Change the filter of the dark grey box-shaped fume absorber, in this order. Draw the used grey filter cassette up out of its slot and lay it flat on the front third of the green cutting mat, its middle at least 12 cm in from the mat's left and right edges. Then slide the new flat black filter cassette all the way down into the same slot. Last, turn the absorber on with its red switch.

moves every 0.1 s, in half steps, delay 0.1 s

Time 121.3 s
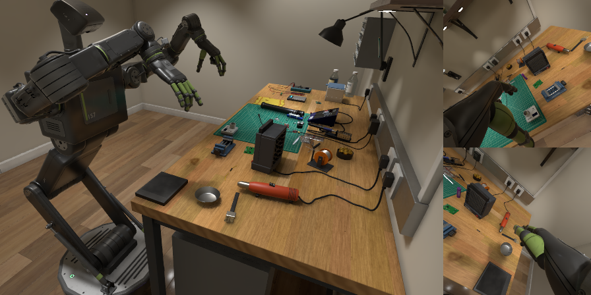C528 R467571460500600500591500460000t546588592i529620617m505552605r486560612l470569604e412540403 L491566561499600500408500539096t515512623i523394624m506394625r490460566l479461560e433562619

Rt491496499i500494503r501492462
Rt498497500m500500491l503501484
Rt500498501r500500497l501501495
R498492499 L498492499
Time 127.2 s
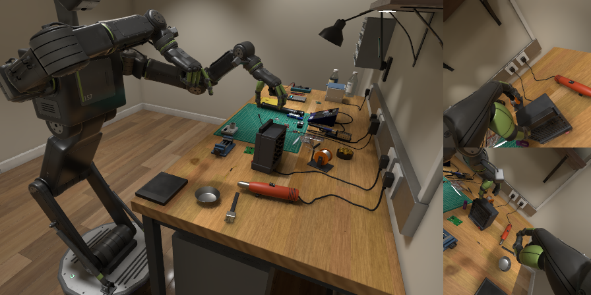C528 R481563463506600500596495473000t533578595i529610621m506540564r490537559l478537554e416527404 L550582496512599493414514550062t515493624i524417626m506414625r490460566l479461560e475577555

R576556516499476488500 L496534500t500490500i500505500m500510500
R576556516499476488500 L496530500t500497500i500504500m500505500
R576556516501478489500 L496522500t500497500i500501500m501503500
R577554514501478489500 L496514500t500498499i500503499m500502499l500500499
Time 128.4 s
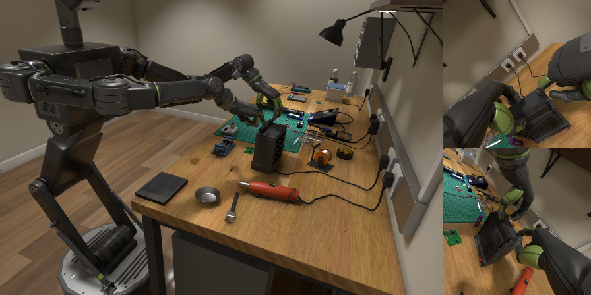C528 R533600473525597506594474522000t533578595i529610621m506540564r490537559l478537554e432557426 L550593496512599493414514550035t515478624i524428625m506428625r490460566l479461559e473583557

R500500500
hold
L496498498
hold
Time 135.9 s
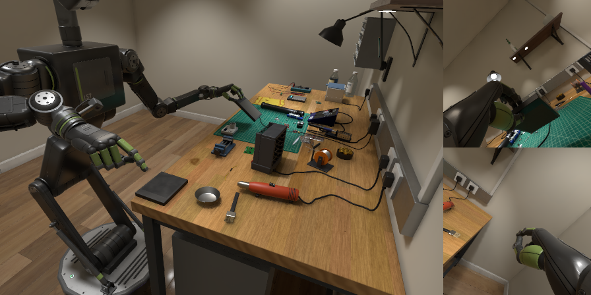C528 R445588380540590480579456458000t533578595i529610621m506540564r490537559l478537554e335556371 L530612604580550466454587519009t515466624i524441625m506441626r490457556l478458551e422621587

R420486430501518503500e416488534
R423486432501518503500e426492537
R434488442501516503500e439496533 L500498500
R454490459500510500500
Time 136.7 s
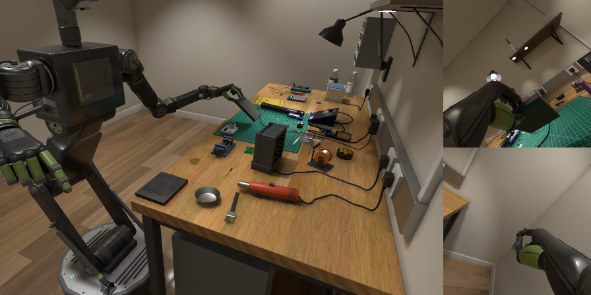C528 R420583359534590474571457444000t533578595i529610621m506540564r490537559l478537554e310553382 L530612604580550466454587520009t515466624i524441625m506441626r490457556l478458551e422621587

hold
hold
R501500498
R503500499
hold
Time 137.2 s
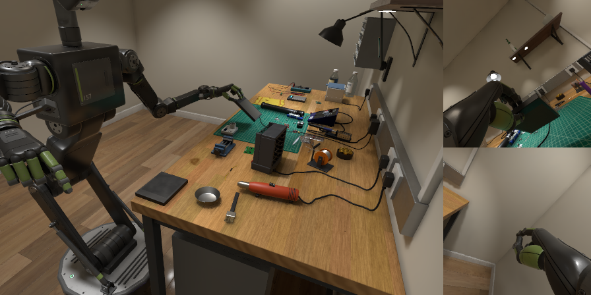C528 R421584358534590474571457444000t533578595i529610621m506540564r490537559l478537554e311553382 L530612604580550466454587520009t515466624i524441625m506441626r490457556l478458551e422621587

hold
hold
L498512499
L496530500
L494544499
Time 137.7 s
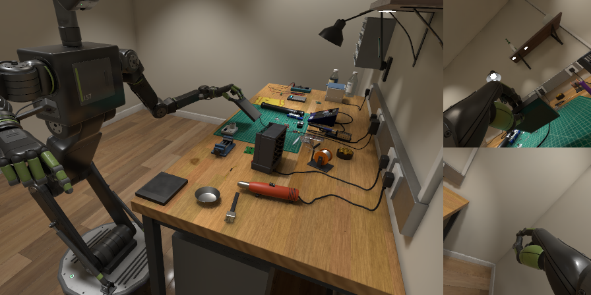C528 R421584358534590474571457444000t533578595i529610621m506540564r490537559l478537554e311553382 L530613604580550466454587520009t515466624i524441625m506441626r490457556l478458551e422621587

L493550501
L486550504
L483546507t501481493i499507498m499510496
L482546508t500493498i500502499m500503498
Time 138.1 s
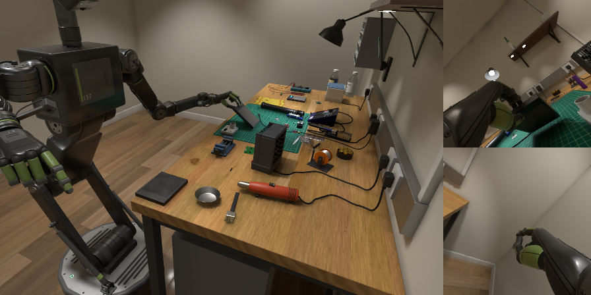C528 R421584358534590474571457444000t533578595i529610621m506540564r490537559l478537554e311553382 L527625605580550466454587520009t515466624i524441624m506441626r490457556l478458551e421623584

L485546508t500501500i500499500m500499500
L488542505t500502499i500496500m500496500
L494536503t500503499i500495500m500495500
L497530501i500496500m500496500
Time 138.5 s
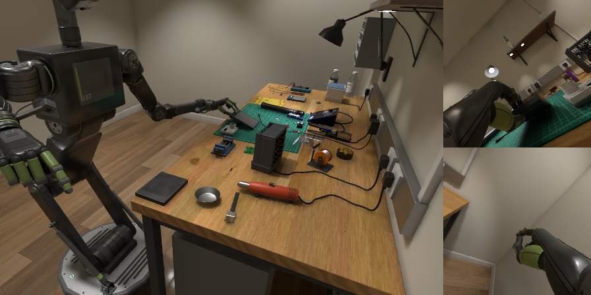C528 R421584359534590474571457444000t533578595i529610621m506540564r490537559l478537554e311553382 L524634606580550466454587520015t514469624i524439624m506439626r490457556l478458551e421624583

L500522500t500502500i500499500
L499512502i500501500
hold
hold
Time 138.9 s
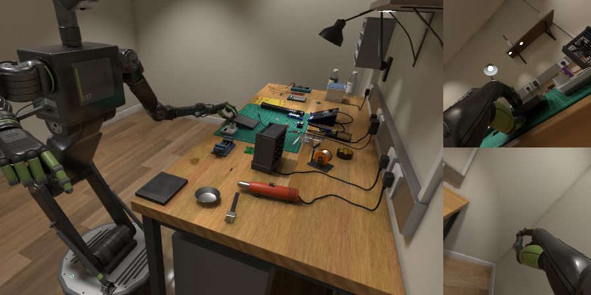C528 R421584358534590474571457444000t533578595i529610621m506540564r490537559l478537554e311553382 L524639606580550466454587520020t514471624i524437624m506436625r490457556l478458551e422623582

L497498501
L489498503
L480496507
L476496510
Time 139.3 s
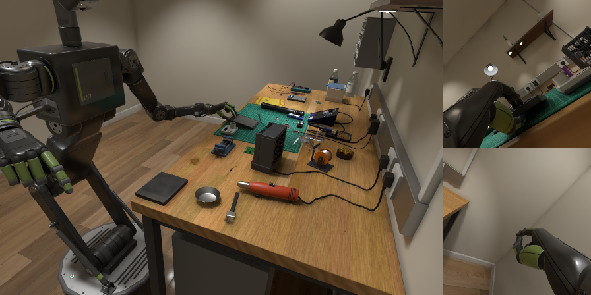C528 R421584358534590474571457444000t533578595i529610621m506540564r490537559l478537554e311553382 L522639607580550466454587520020t514471624i524437624m506436626r490457556l478458551e421624583

L474494511
L476482507502500501500
L481466506m500499500r500501502l500501501
L489436503502500505500t501500500i500499501r500502506l501502505e469496520
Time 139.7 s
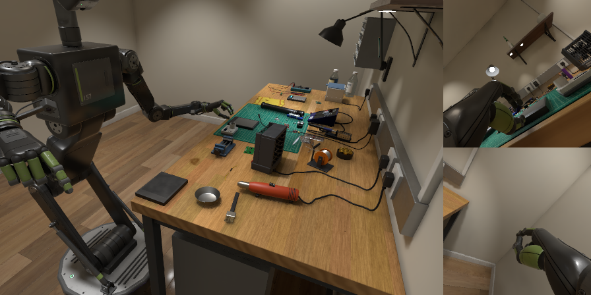C528 R421584359534590474571457444000t533578595i529610621m506540564r490537559l478537554e311553382 L517635609580551467454586520020t514471624i524437624m506436626r490457556l478458551e415625583

L496412495504502509500t501506500i500492501m500493500r500501504l500501504
L506410467509510514500t501518501i500480501m500482500r500501503l500501503
L516428440511518517500t500529500i500470500m500471499r500502504l501502503
L525454420513522518500t500534499i500466499m500466500l501502503
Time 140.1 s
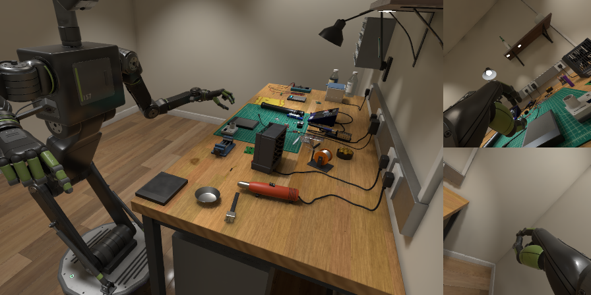C528 R420584359534590474571457444000t533578595i529610621m506540564r490537559l478537554e311553382 L517619605573559466448581527043t515482625i524424626m506423626r490459561l478460555e411623589

L529478407515526519500t500525498
L531488403515528519500i499488498r500500502l500500501
L527490403514528521500l500500501
L518490399515526519500r500499501
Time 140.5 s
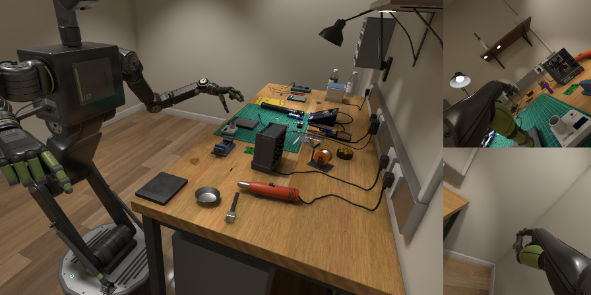C528 R421584358534590474571457444000t533578595i529610621m506540564r490537559l478537554e311553382 L523614582553574460443567548096t515512623i524394624m506394626r490461565l479462558e418615597

L508490396516526517500r500499501l500499501
L499492393517524518500
L489492394518522517500
L479494396518518514500
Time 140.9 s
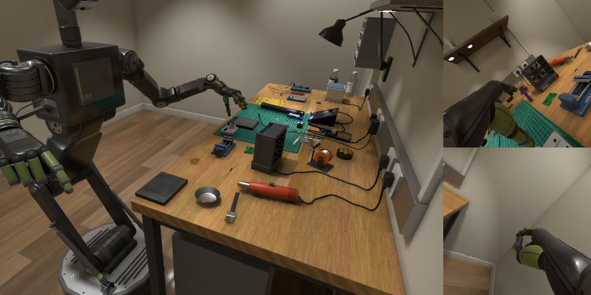C528 R421584358534590474571457444000t533578595i529610621m506540564r490537559l478537554e311553382 L523613559535586463446551566096t515512623i523394624m506394626r490460566l479461559e426609600

L470494395516516513500
L462496398516516513500
L455496401517514511500
L452498404515512510500
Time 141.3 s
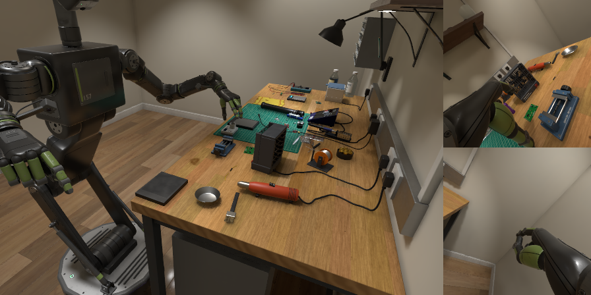C528 R421584358534590474571457444000t533578595i529610621m506540564r490537559l478537554e311553382 L515613536523593471450537578096t515512623i523394624m506394626r490460566l479461559e432605601

L451498406515512510500
L449498405516512508500
L451498406516512508500
L451498406515510510500
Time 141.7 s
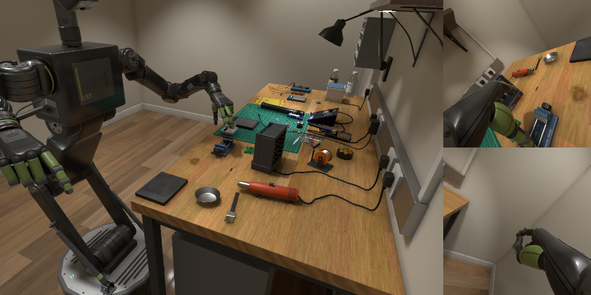C528 R421584358534590474571457444000t533578595i529610621m506540564r490537559l478537554e311553382 L504613516514597482455523586096t515512623i523394624m506394626r490460566l479461559e442604595

L451498406515510510500
L449502405515508510500
L446504405513502509500e541520415
L445506407511496506500e530524410
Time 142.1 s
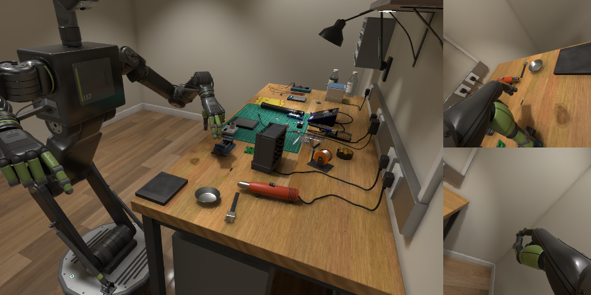C528 R421584358533590474571457443000t533578595i529610621m506540564r490537559l478537554e311553382 L493614495506600493458509590096t515512623i523394624m506394626r490460566l479461559e453606579

L443508411509492505500
L442510412506486506500
L442514414503480504500
L441518416501474503500
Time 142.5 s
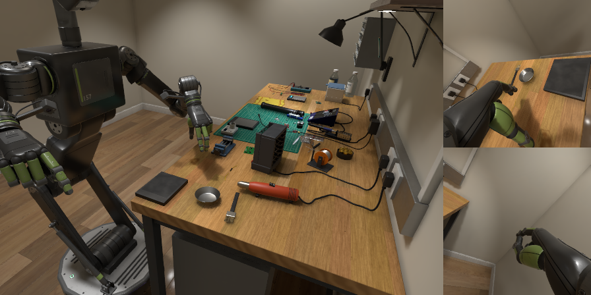C528 R421584358534590474571457443000t533578595i529610621m506540564r490537559l478537554e311553382 L480617475503600499448503586096t515512623i523394624m506394626r490460566l479461559e456611559

L440520418499470502500
L437522419500468500500
L437524419500466500500e488504412
L437524419500464500500e501484417
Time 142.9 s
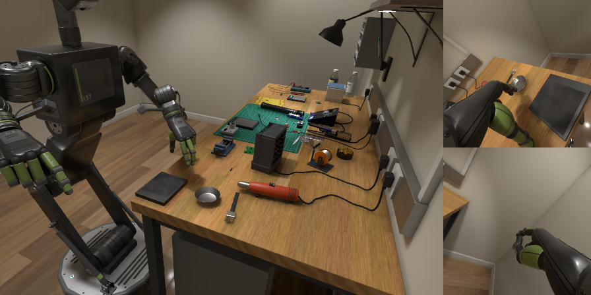C528 R421584358534590474571457443000t533578595i529610621m506540564r490537559l478537554e311553382 L468621458502600499432502573096t515512623i523394624m506394626r490460566l479461559e452615543

L440524420498464499500e486488411
L440522420497464501500e465496404
L442522426497466501500e470486407
R498498504 L455516444498474499500e489476431
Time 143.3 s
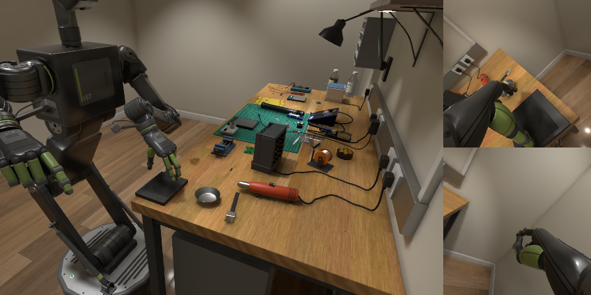C528 R421584358534590474571457443000t533578595i529610621m506540564r490537559l478537554e311553382 L453627438503600499413503549096t515512623i523394624m506394626r490460566l479461559e447612519

L471508464500484500500e498476453
L488502484499492502500e499484477
hold
L500498504
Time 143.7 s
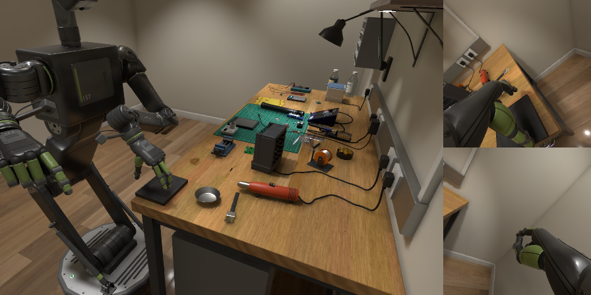C528 R421584358534590474571457443000t533578595i529610621m506540564r490537559l478537554e311553382 L450628433503600499409503542096t515512623i523394624m506394626r490460566l479461559e447608513

hold
hold
hold
hold
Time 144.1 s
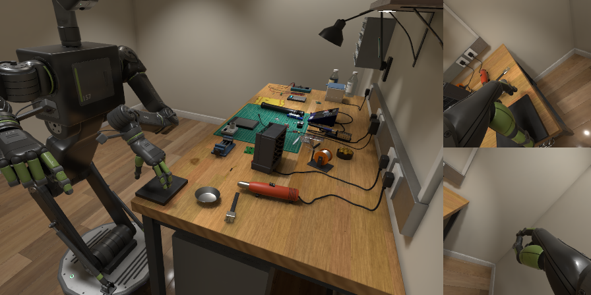C528 R421584358534590474571457444000t533578595i529610621m506540564r490537559l478537554e311553382 L449628433503600499409503542096t515512623i523394624m506394626r490460566l479461559e447608513

L500498504
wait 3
Lt500501500i500499500
Lt500507497i500492496m500495497r499501505l500500502
Lt499514492i499483490m499487492r498491528l500500517
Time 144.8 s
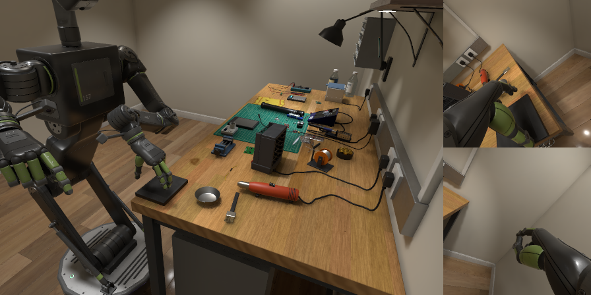C528 R421584358534590474571457443000t533578595i529610621m506540564r490537559l478537554e311553382 L450628433503600499409503542096t515513623i523394624m506394626r490460566l479461559e447608513

Lt500519487i498480486m498480486r495456547l497481540
Lt502517486i498481485m498481486r497422536l493439538
Lt501511491i499491491r499426512l488418508
Lt499505495i500495494l493435484
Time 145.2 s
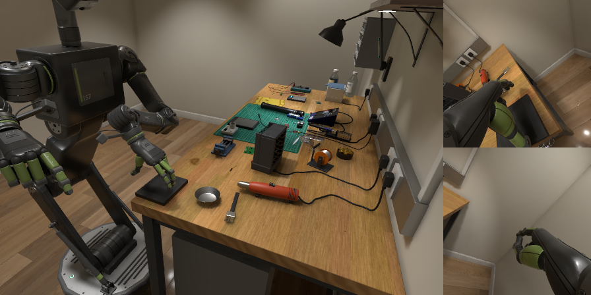C528 R421584358534590474571457443000t533578595i529610621m506540564r490537559l478537554e311553382 L450628433503600499409503542096t516533609i521373610m504373611r486403616l473424606e447608513

Lt499502498m500498498r501482492l498470480
Lr500489494l501491491
L499506502t500495505i500504504m500505504r500498501l502501501
L498518499t500495505e511492501
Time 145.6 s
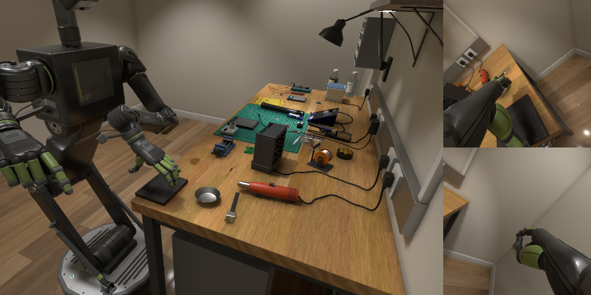C528 R421584358534590474571457443000t533578595i529610621m506540564r490537559l478537554e311553382 L450628433503600499409503542096t515536606i521371607m504370608r487373606l469376584e447608513

L499530497i500504504e519486503
L501536498498498499500t500496502i500503501m500501500l500501501e516488504
L500538500t500499501i500501501m500500501e512490504
L500536500t500495502i500504502m500502501e512488502
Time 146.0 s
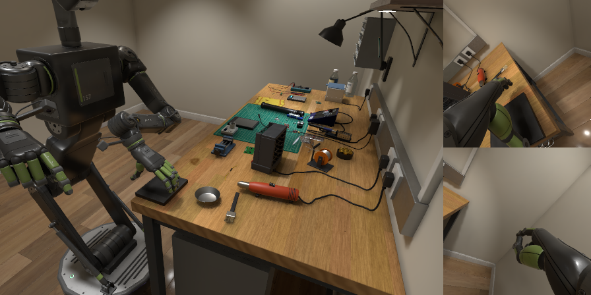C528 R421584358534590474571457443000t533578595i529610621m506540564r490537559l478537554e311553382 L450636432503600499409503541096t515531611i521376611m504375612r487374609l470379588e451606515

L499530502499500502500t500488507i500509505m500505502e512488499
L498524504t500501500i500501500m500501500e509492500
L498516504t500505498i500496498m500498500l501501502e503496499
Lm500497499e499498497
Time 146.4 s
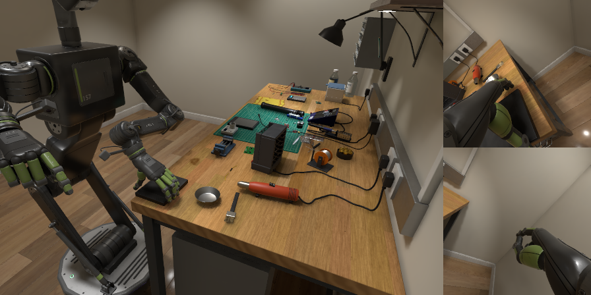C528 R421584358534590474571457443000t533578595i529610621m506540564r490537559l478537554e311553382 L450643432503600499409503541096t515525615i521380614m504377613r487374609l470379588e453604515

L499498502500500500500l501500500
L499498502l500499499
Lt500495503i500505504m500505504r500505504l501505505
Ll501505505
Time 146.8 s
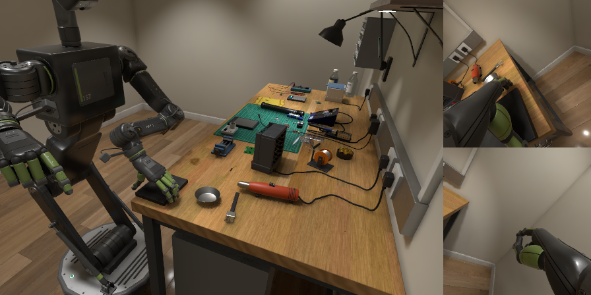C528 R421584358534590474571457443000t533578595i529610621m506540564r490537559l478537554e311553382 L450643432503600499409503541096t515531612i521376612m504375613r487375609l471380590e453604515

Li500505504m500505504r500505504
Li500505504m500505504r500506504l500505504
Li500505504m500505504r500506504l500505504
Lt500498501i500506504m500505504r500506504l500505504
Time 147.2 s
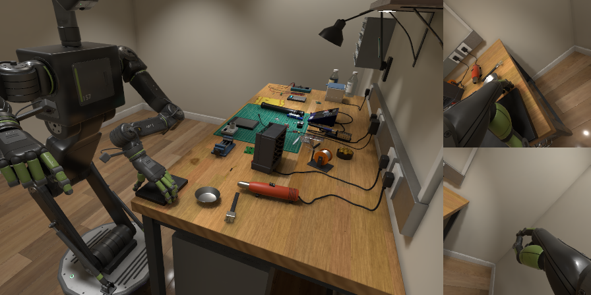C528 R421584358534590474571457443000t533578595i529610621m506540564r490537559l478537554e311553382 L450643432503600499409503541096t515526615i521382617m504382618r487382615l472387596e453604515

Lt500497502i500508504m500506503r500505503l500505504
Lt500496502i500508504m500506503r500505503l500504503
Lt500495503m500506503r500505503l500507505
Lt500500501i500500499m500505503r500505503
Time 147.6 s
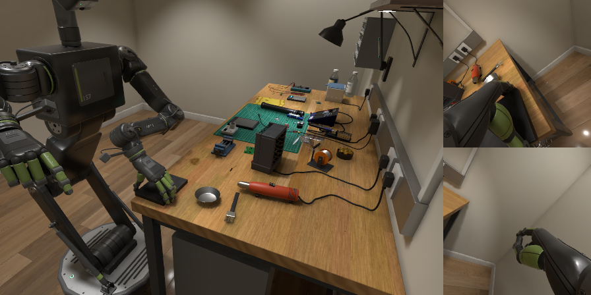C528 R421584358534590474571457443000t533578595i529610621m506540564r490537559l478537554e311553382 L450643432503600499409503541096t515522617i521389622m504389623r488389619l472393601e453604515

Lt500501499i500500499m500505502r500505502
Lm500506502r500501500
Li500498499m500507501
hold
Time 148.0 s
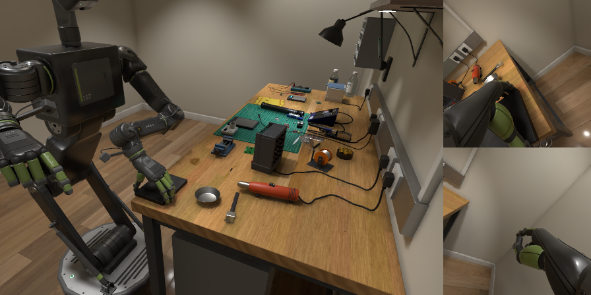C528 R421584358534590474571457443000t533578595i529610621m506540564r490537559l478537554e311553382 L450643432503600499409503541096t516524617i521389621m504391624r487391621l472398604e453604515

Li500498499m500501500l500497498
Lt500490505i500504502m500503501r500501500
Lt500478507i499510503m500507501r500503501
Lt501470508i499515505m500511502r500504501
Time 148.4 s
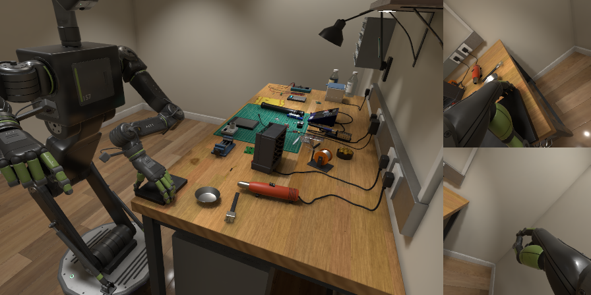C528 R421584358534590474571457444000t533578595i529610621m506540564r490537559l478537554e311553382 L449643432503600499409503542096t516519619i521389621m504390624r487390620l472395602e453604515

Lt500474506m500513502r501506502l500499499
Lt498477504i500516504m500515502r501508502
hold
Lt497477504i500516504m501515502
hold
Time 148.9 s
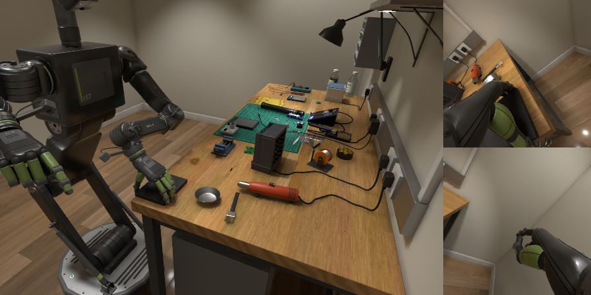C528 R421584358534590474571457443000t533578595i529610621m506540564r490537559l478537554e311553382 L449643432502600499409502542096t517518620i521389621m504390624r487390620l472394601e453604515

hold
Lt496478504
L501502503
hold
Lt495479504r501508502
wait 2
L501486503e508486493
L503470504t494480503e514478491
L508452506496498498500e515480497
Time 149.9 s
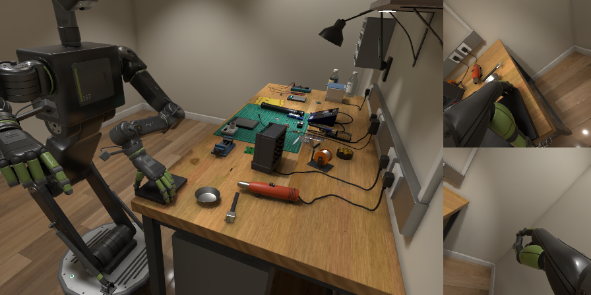C528 R421584358534590474571457443000t533578595i529610621m506540564r490537559l478537554e311553382 L450640432502600499409503541096t516518620i521389621m504390624r487390620l472394601e455602515

R500498504 L515440515491494495500e518482505
R507498513500498500500 L530430525483488493500
R520500522500496500500 L545424535477484492500
R538504539498492499500 L555422541472482492500t494482503i500517505m501516502r501509503
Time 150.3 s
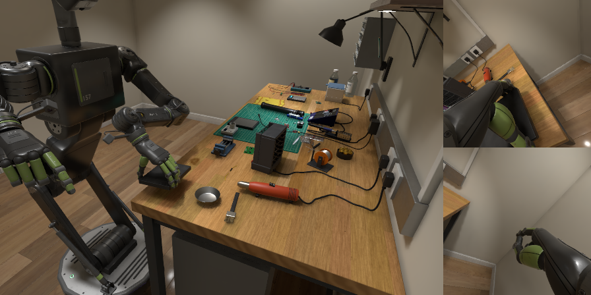C528 R422584359534590474571457444000t533578595i529610621m506540564r490537559l478537554e311553382 L455627435506599490407509535096t516518620i521389621m504390624r487390620l472394601e458599517

R552506551498488499500 L557424542471480491500
R562508558500484500500 L555424541472480489500e525484543
R565508560499484497500 L553424540472480489500t495483503r501511503e524482540
R566510563499484497500 L553424540472480489500e520484538
